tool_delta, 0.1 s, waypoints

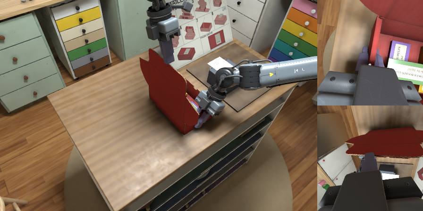R 32 485 580, 21 94 -27, -56 34 75, 0. L 146 760 533, -44 84 -33, -60 0 80, 14. Base. Camera 787, 0 78 63, 100 0 0

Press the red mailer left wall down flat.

R475504508500501500501 L497500505500501498486 B500500500
